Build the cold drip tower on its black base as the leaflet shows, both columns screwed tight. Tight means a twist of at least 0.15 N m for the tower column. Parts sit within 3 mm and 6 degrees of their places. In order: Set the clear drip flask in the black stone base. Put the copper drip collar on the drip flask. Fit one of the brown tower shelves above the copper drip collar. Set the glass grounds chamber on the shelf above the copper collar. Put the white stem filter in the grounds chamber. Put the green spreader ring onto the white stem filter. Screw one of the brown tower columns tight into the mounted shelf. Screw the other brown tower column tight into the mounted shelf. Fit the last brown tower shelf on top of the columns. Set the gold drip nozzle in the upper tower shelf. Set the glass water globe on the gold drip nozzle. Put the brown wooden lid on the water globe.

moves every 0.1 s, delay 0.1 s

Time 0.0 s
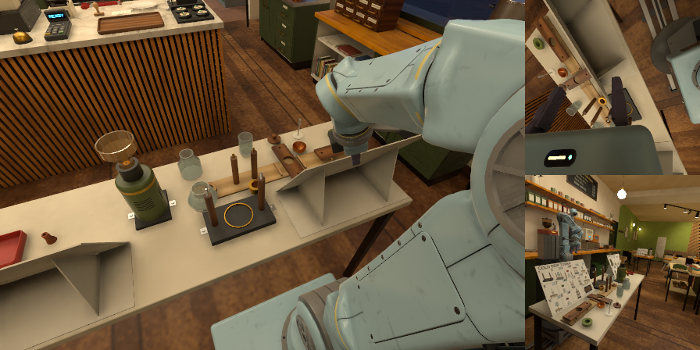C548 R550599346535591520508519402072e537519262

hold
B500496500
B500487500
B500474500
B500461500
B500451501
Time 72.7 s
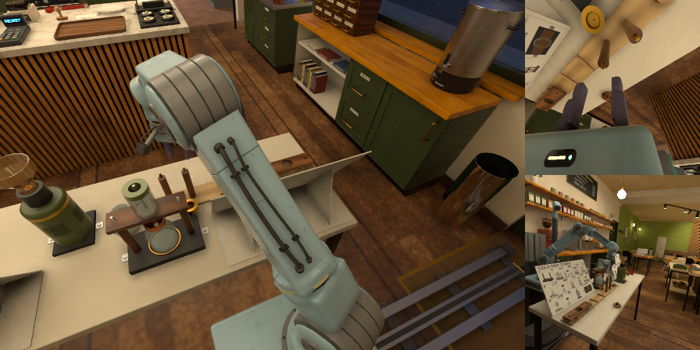C548 R435630381499600497400499507037e477547320

R500509500502492499500
hold
hold
hold
R501510500
R502521501
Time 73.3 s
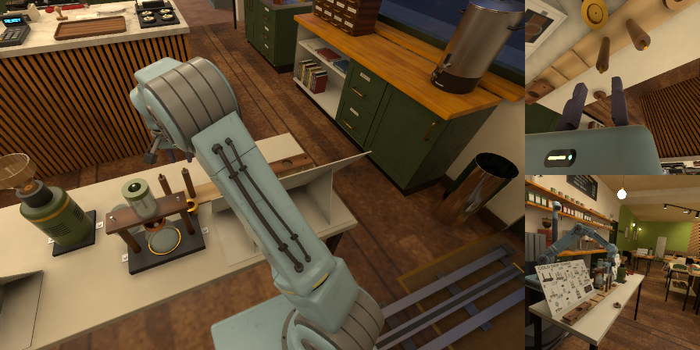C548 R435633381500600500400500496037e476548320

R503528501
R503528501
R503525500
R503521500
R502516500
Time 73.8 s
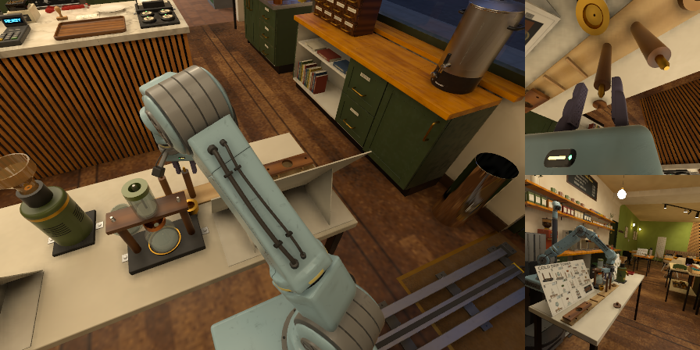C548 R436647382500600500400500496037e473553323

R501512500
R501507500
hold
hold
R500499500500500500463
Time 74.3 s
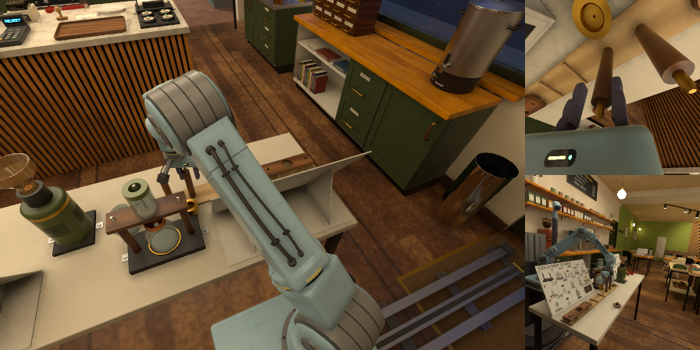C548 R437652382500600500400500496037e472555325

hold
hold
hold
R500500500
hold
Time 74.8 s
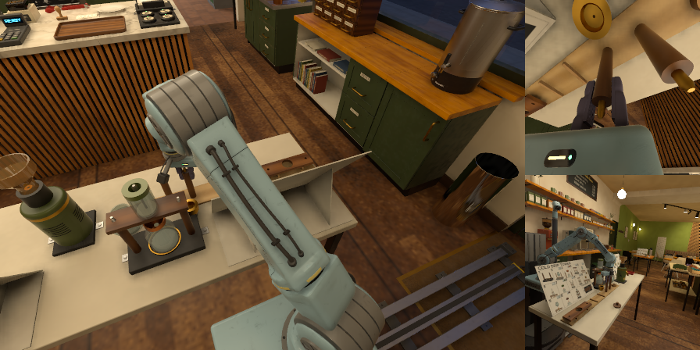C548 R437652382500600500400500496021e472555325

hold
hold
R500488500e500494493
R500475500500497500500
R500467500500486501500
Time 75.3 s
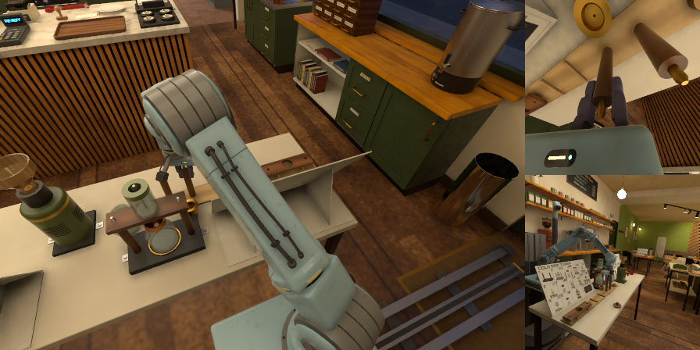C548 R437649382500600500400500495020e472554324

R500468500500474500500
R501467499500462500500
R500468497500454500500
R502470493500453501500
R504472487500452501500
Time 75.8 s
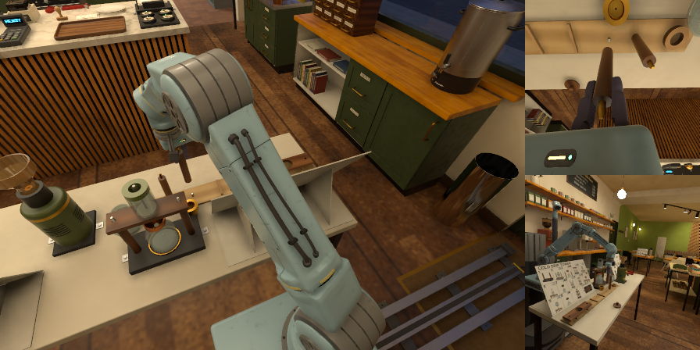C548 R437631381500600500422500437020e481547322

R506474482500452500500
R507477479500452500500
R507477477500452500500
R508477476500452500500
R508477476499452500500
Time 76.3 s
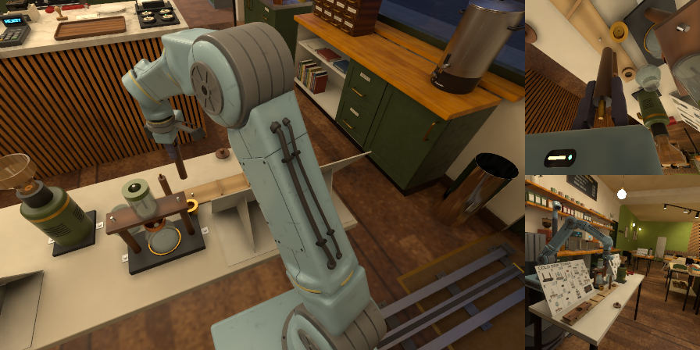C548 R440617370500600501503501400020e493537317

R508477476499452500500
R507477476500452500500
R507477476500452500500
R508477476500452500500
R507478477499452501500
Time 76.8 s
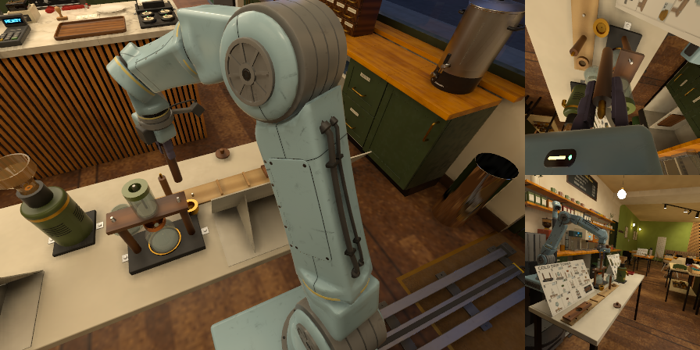C548 R444605357501600501581500442020e504529309

R507478477499452501500
R507480478500455500500
R505491483500466500500
R503503490500480500500
R502506496499491500500
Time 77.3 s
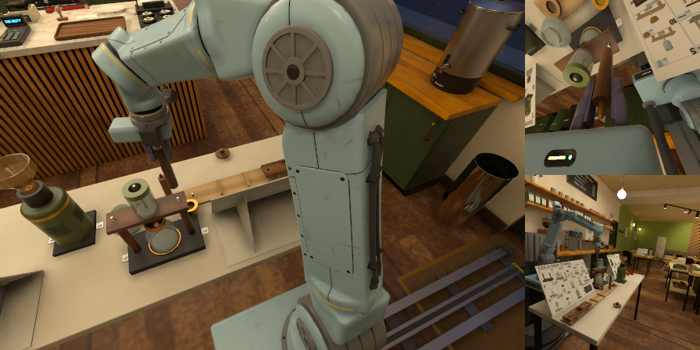C548 R448597346500600501599500515020e512524300

R500501499500497500500
hold
R500500500
hold
R500503500
R499505500
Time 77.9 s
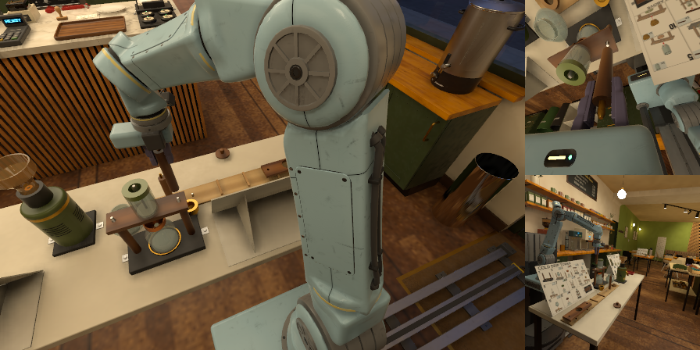C548 R448597345500600501598500520020e512524300

R499505500
R499505500
R500506500
R500506500
R500505500
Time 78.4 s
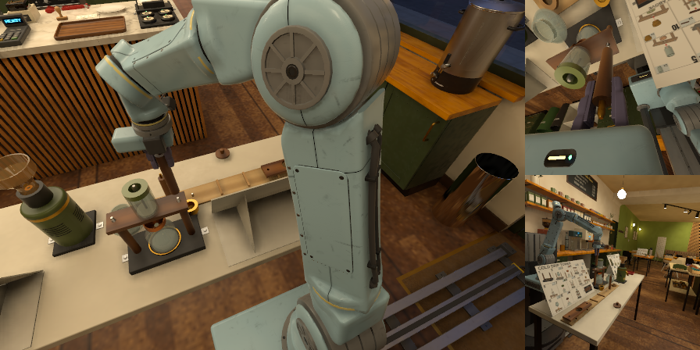C548 R448601345500600501598500520020e512524301

R500505500
R500506500
R500506500
R500505500
R500505500
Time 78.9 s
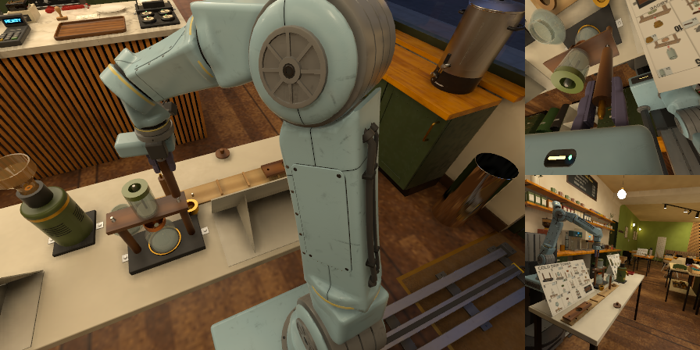C548 R448604345500600501598500520020e511525302

R500506500
R500506500
R500505500
R500505500
R500506500
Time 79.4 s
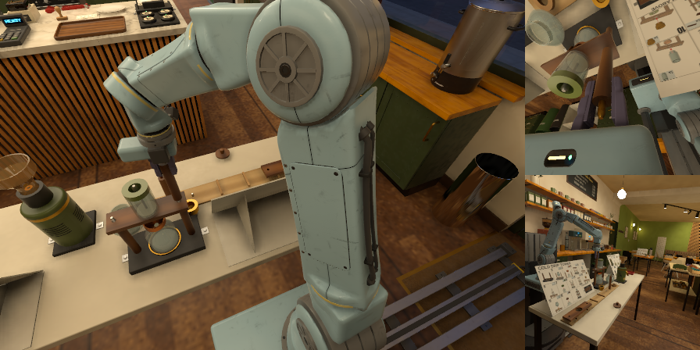C548 R448607345500600501598500520020e511525303

R500506500
R500505500
R500504500
R500500501
hold
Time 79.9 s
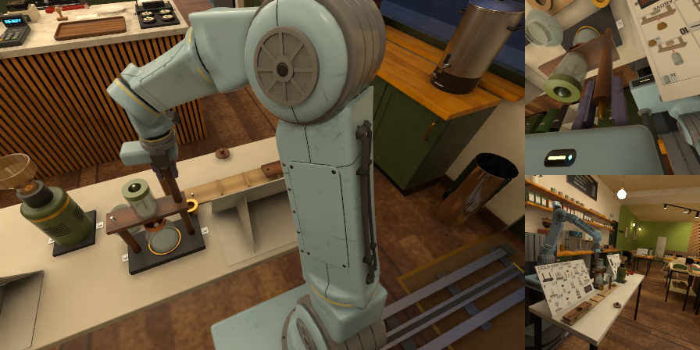C548 R448609345500600501598500520020e510525304

hold
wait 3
R499500499499522500500
R499500497499543500500
R498500497499551500500
R497500497499550500500
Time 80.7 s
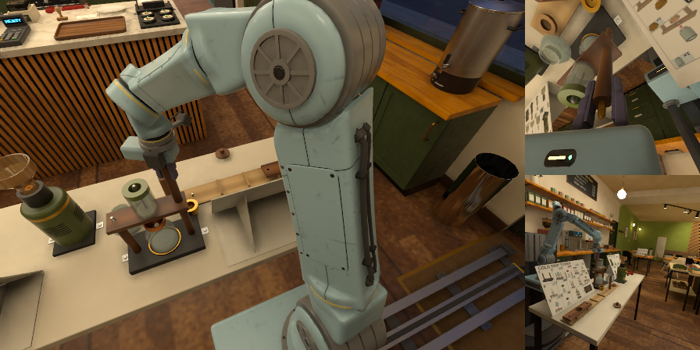C548 R448609344500600501598500479020e510525302

R496500497499550500500
R496500498499550500500
R496500499499550500500
R495500500499550500500
R495500500499552500500
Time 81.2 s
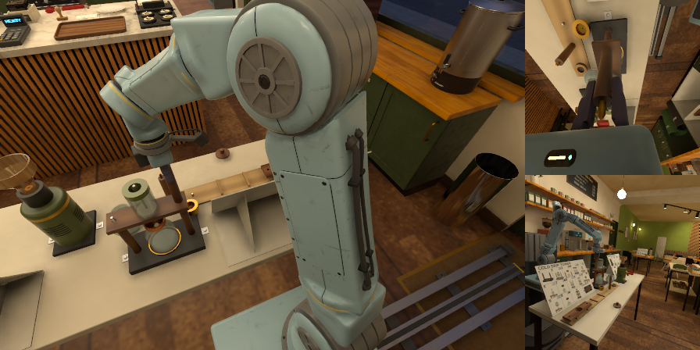C548 R446609342500600501541501409020e507525299

R495500501499551500500
R495500502499551500500
R495500503499552500500
R496500504500551500500
R497500504500551500500
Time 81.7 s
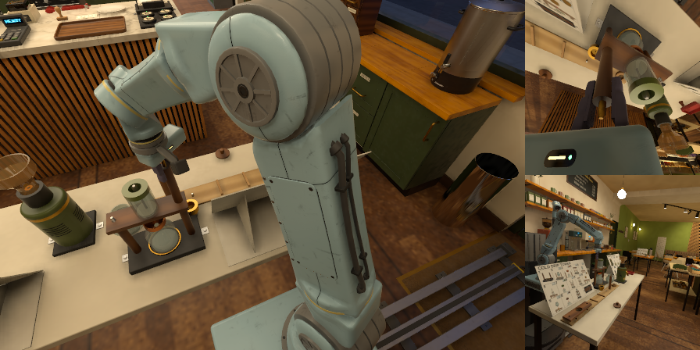C548 R443609343500600501447501415020e503525298

R497500505500552500500
R498500505500553500500
R499500505500553500500
R500500505500554500500
R501500505500553499500
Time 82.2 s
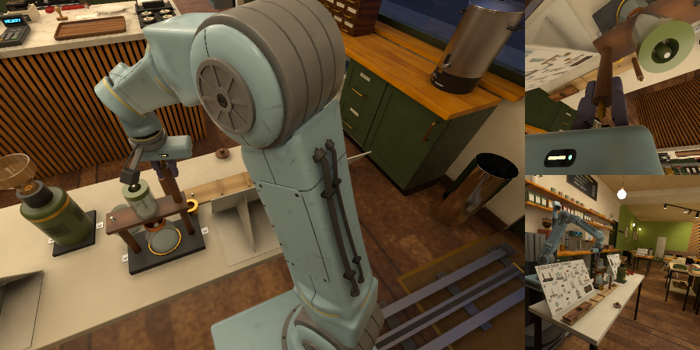C548 R443609345500600501400500499020e500526297

R502500505499553499500
R503500504499554500500
R503500503500553499500
R503500503499554499500
R504500502499554499500
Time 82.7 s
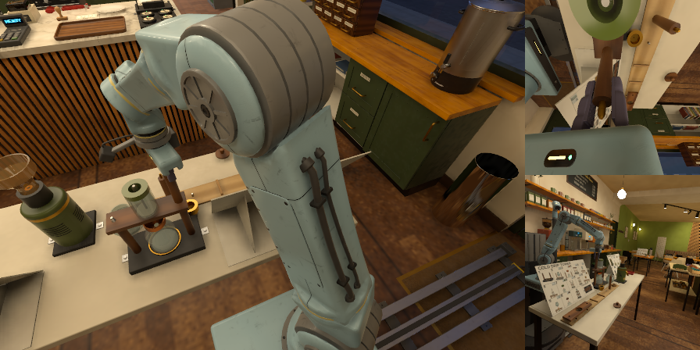C548 R444609347500600501447499585020e497526295

R504500501500553499500
R504500500499552499500
R503500499499551499500
R502500499499536499500
R500500500499515500500
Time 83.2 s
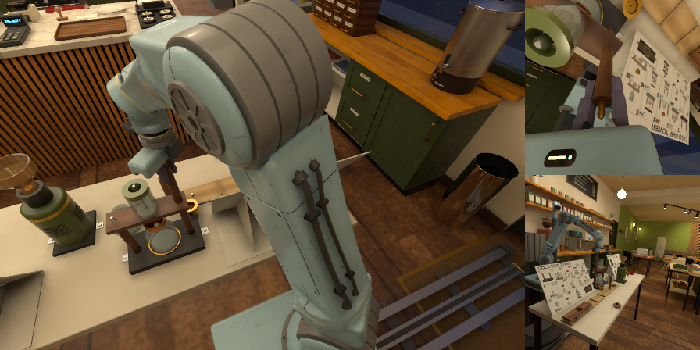C548 R447609347500600501539500592020e496526291

R499500501499503500500
hold
R500500500500500500500
hold
hold
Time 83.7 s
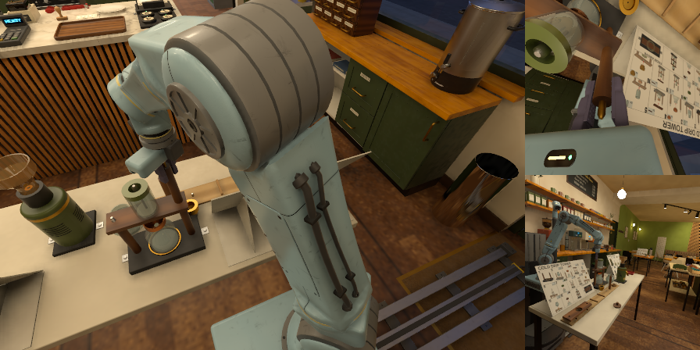C548 R447609347500600501546500589020e496526290

hold
hold
R500500500500500500510
R500500500500500500508
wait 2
R499500501499489500500
R497500503499471500500
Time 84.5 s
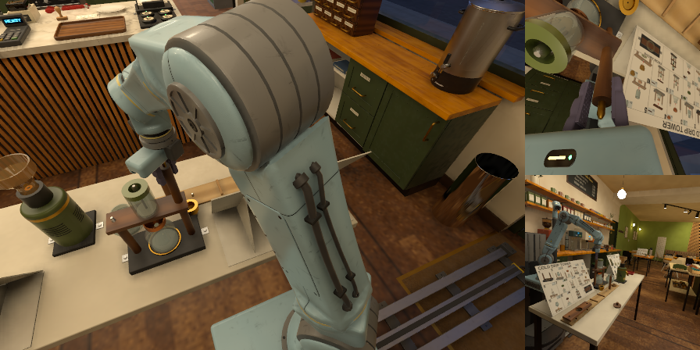C548 R447609347500600501546499589028e496526290

R496500504500459500500
R495500503500452500500
R494500501500448500500
R494500499500447500500
R495500498500447501500
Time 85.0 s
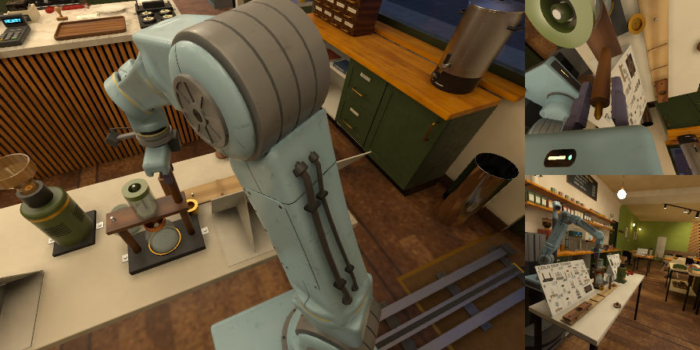C548 R445609348500600500471500596028e497526294

R495500497500446501500
R495500496500446500500
R496500494500447500500
R498500494500447500500
R499500494500447500500
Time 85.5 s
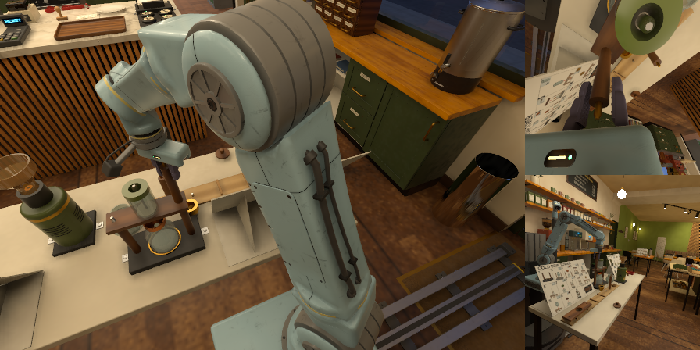C548 R442609346500600500403500525028e499526297

R500500494500446500500
R501500494500448501500
R503500494500448501500
R504500495500448500500
R504500496500449500500
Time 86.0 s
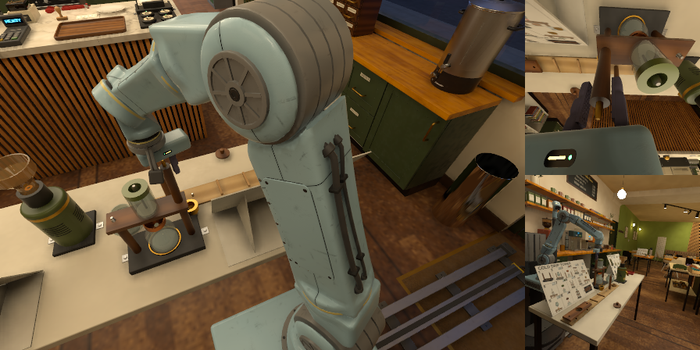C548 R442609343500600500427500431028e502526298

R505500497500449500500
R506500498500449500500
R506499499499451501500
R506500500499451501500
R506500501500451501500
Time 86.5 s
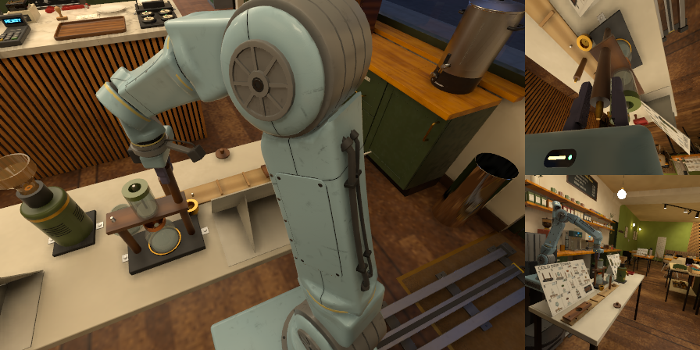C548 R445609341500600500515500401028e506525299

R505500502500451501500
R505500503500451500500
R504500504500451500500
R503500505500452501500
R501500506500451501500
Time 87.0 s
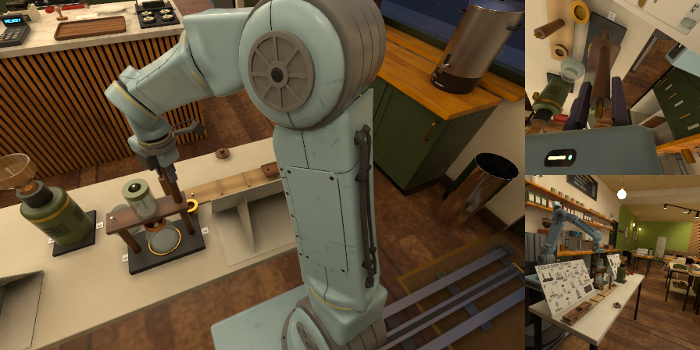C548 R448609343500600500589500454028e509525301

R500500505500451501471
R500500504500466500500
R500500502500487500500
hold
hold
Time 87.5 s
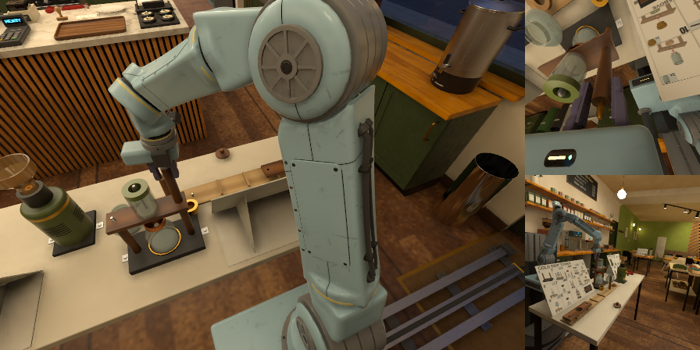C548 R448609345500600500598500520028e511526305

hold
hold
hold
hold
hold
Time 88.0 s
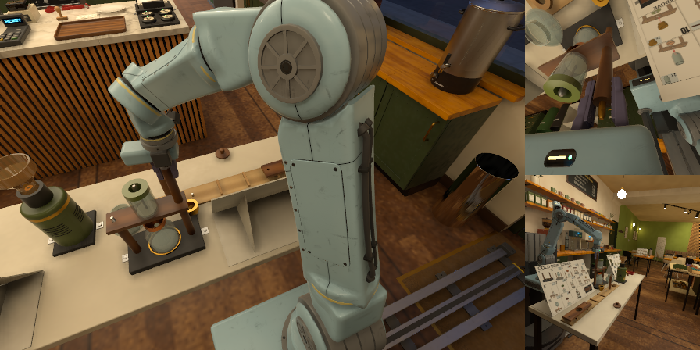C548 R448609345500600500598500520020e511526305

R500500498500521500500
R499500496500542499500
R498500495500549499500
R498500496500549499500
R497500496500549499500
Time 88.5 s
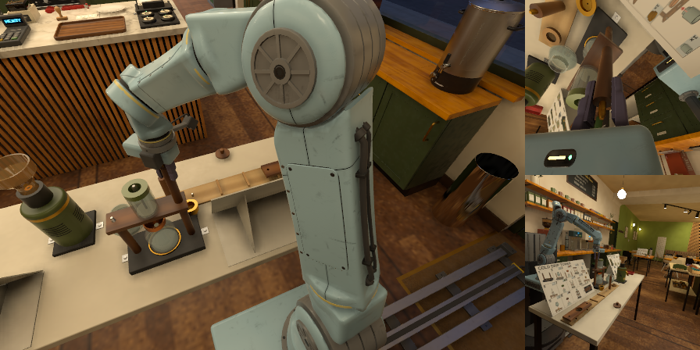C548 R447609343500600500592500462020e510525302

R496500497500549499500
R496500498500549499500
R495500499499550499500
R495500499499550499500
R495500500499551499500
